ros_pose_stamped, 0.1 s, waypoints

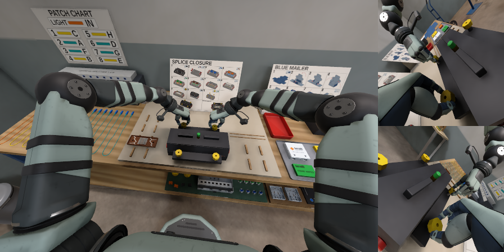R 562 -79 100, 0 0 -100, 2 100 0, 11, tips 8 23 104, 13 56 105, 6 37 53, -9 35 48. L 565 82 99, 1 0 -100, -21 98 0, 11, tips 17 -23 104, 12 -56 105, 6 -37 54, -9 -35 48. Base. Head 6 49. Camera 134 9 585, 65 7 -76, 10 -99 0
right_pose: {position: {x: 0.5618, y: -0.0786, z: 0.1002}, orientation: {x: -0.010, y: -1.000, z: 0.001, w: 0.002}}
right_gripper: {position: 0.0112}
right_thumb: {thumb_x: 0.0079, thumb_y: 0.0227, thumb_z: 0.1039}
right_index: {index_x: 0.0130, index_y: 0.0559, index_z: 0.1051}
right_middle: {middle_x: 0.0058, middle_y: 0.0372, middle_z: 0.0532}
right_ring: {ring_x: -0.0088, ring_y: 0.0350, ring_z: 0.0481}
left_pose: {position: {x: 0.5654, y: 0.0820, z: 0.0994}, orientation: {x: -0.103, y: 0.995, z: -0.001, w: 0.003}}
left_gripper: {position: 0.0112}
left_thumb: {thumb_x: 0.0170, thumb_y: -0.0227, thumb_z: 0.1045}
left_index: {index_x: 0.0123, index_y: -0.0559, index_z: 0.1054}
left_middle: {middle_x: 0.0058, middle_y: -0.0371, middle_z: 0.0539}
left_ring: {ring_x: -0.0088, ring_y: -0.0355, ring_z: 0.0480}
base: {forward: 0.0000, left: 0.0000, turn_left: 0.000}
head: {pan: 0.103, tilt: 0.851}

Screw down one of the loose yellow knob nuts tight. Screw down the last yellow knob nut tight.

right_pose: {position: {x: 0.5635, y: -0.0788, z: 0.1009}, orientation: {x: -0.040, y: -0.999, z: 0.001, w: 0.003}}
right_gripper: {position: 0.0000}
right_thumb: {thumb_x: 0.0167, thumb_y: 0.0554, thumb_z: 0.0892}
right_index: {index_x: 0.0193, index_y: 0.0233, index_z: 0.0891}
right_middle: {middle_x: 0.0058, middle_y: 0.0371, middle_z: 0.0532}
right_ring: {ring_x: -0.0088, ring_y: 0.0349, ring_z: 0.0482}
left_pose: {position: {x: 0.5635, y: 0.0807, z: 0.0996}, orientation: {x: -0.074, y: 0.997, z: -0.001, w: 0.002}}
left_gripper: {position: 0.0000}
left_thumb: {thumb_x: 0.0157, thumb_y: -0.0566, thumb_z: 0.0885}
left_index: {index_x: 0.0190, index_y: -0.0229, index_z: 0.0883}
left_ring: {ring_x: -0.0087, ring_y: -0.0354, ring_z: 0.0480}
base: {forward: 0.0001, left: -0.0004, turn_left: 0.000}
head: {pan: 0.106, tilt: 0.851}
